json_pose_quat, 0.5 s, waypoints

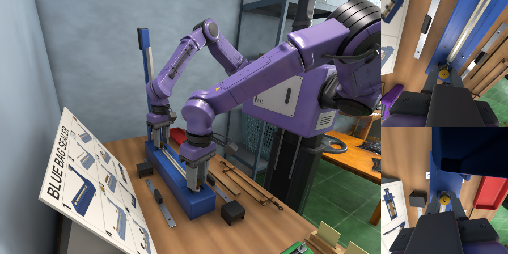R 548 -154 891, 0 0 -100, -95 -30 0, 32. L 547 118 890, 0 0 -100, -96 -29 0, 32. Base. Camera 788 493 1231, -46 -81 -37, -87 49 3
{"right": {"position": [0.548, -0.154, 0.891], "rotation": [0.001, 0.806, -0.592, -0.002], "gripper": 0.032}, "left": {"position": [0.547, 0.118, 0.890], "rotation": [0.000, 0.805, -0.594, 0.000], "gripper": 0.032}, "base": [0.000, 0.000, 0.000]}

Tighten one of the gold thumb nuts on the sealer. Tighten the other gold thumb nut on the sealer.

{"right": {"position": [0.548, -0.155, 0.891], "rotation": [0.000, 1.000, 0.018, -0.001]}, "left": {"rotation": [0.000, 1.000, 0.019, 0.000]}}
